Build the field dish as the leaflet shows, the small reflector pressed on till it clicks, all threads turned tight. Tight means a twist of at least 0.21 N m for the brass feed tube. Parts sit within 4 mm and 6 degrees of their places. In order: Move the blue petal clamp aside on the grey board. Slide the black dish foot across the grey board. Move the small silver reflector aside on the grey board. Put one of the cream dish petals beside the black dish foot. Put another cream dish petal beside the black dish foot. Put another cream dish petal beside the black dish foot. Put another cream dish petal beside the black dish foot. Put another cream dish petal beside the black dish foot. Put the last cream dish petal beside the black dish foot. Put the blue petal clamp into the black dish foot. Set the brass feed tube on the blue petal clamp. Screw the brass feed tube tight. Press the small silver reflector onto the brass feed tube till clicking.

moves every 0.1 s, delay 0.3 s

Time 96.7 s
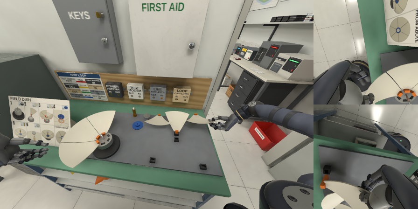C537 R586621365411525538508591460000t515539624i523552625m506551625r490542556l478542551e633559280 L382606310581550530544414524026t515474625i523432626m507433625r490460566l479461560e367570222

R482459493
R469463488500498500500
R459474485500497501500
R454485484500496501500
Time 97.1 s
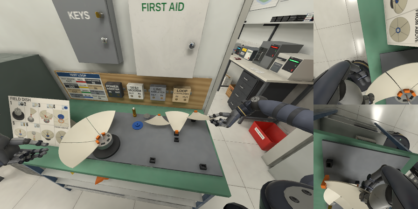C537 R584611364411524538508592461000t515539624i523552625m506551625r490543556l478542551e633557278 L382606310581550530545414524026t515474625i523432626m507433625r490460566l479461560e367570222

R451494483500496501500
R450498483500495501500
R450501482500495501500
R451503482499495501500
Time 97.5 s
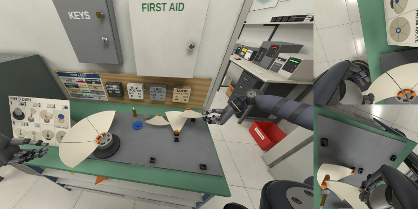C537 R566602357409524534510591461000t515539624i523552625m506551625r490543556l478542551e634556276 L382606310581550530544414524026t515474625i523432626m507433625r490460566l479461560e367570222

R451505482499495501500
R451505483500496501500
R450505482500496501500e490508524
R451505482500495501500e486506528
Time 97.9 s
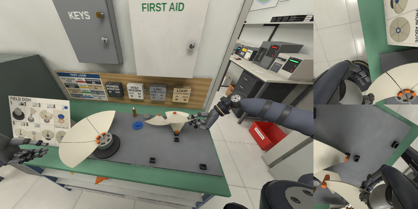C537 R544602349407524527512591461000t515539624i523552625m506551625r490543556l478542551e633558281 L382606310581550530545414524026t515474625i523432626m507433625r490460566l479461560e367570222

R451505482500495500500
R451506482500495500500t501519492m500494497
R450505482500495501500
R451504482500496501500
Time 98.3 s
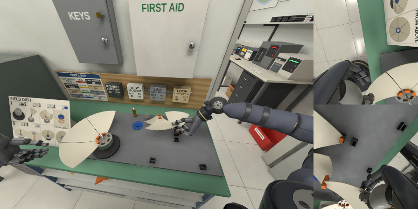C537 R523605341405523521514591461000t515539624i523552625m506551625r490543556l478542551e628562291 L382606310581550530545414524026t515474625i523432626m507433625r490460566l479461560e367570222

R451502481500496501500
R451501480500495501500
R451499481500495500500e462506533
R451497481500495500500e459503532
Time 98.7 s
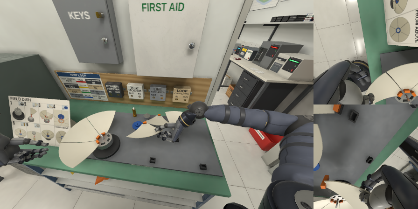C537 R501607333404523514516591462000t515539624i523552625m507551625r490543556l478542551e618567305 L382606310581550530545414524026t515474625i523432626m507433625r490460566l479461560e367570222

R451494481499495501500e457503529
R452492480499495501500
R453490479500494501500
R455491479500494501500
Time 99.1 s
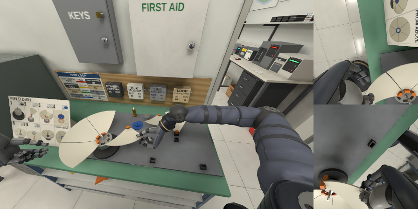C537 R480606324403522507518591463000t515539624i523552625m507551625r490543556l478542551e601570319 L382606310581550530545414524026t515474625i523432626m507433625r490460566l479461560e367570222

R459498482500495500500i499492497
R466506486500496500500
R479514491
R491517495
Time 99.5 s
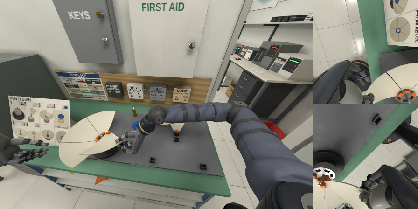C537 R459603315402522498521591464000t515539624i523552625m507551625r490543556l478542551e581571329 L382606310581550530545414524026t515474625i523432626m507433625r490460566l479461560e367570222

R498511498e498503500
R500503499500500501500
hold
hold
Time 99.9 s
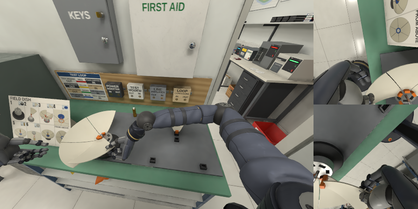C537 R452608311403522496522591465000t515539624i524552625m507552625r490543556l478542551e570574331 L382606310581550530544414524026t515474625i523432626m507433625r490460566l479461560e367570222

R500502501497501500500
R501505502495501501500
R501506502496501501500
R501506501
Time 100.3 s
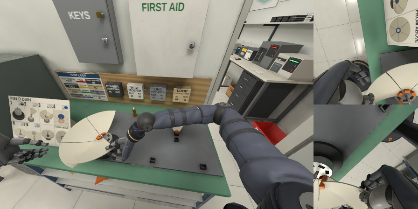C537 R451609311402521496522591464000t515539624i524552625m507552625r490543556l478542551e570574331 L382606310581550530544414524026t515474625i523432626m507433625r490460566l479461560e367570222

R501505499
R500505499
R500505499
R501504499
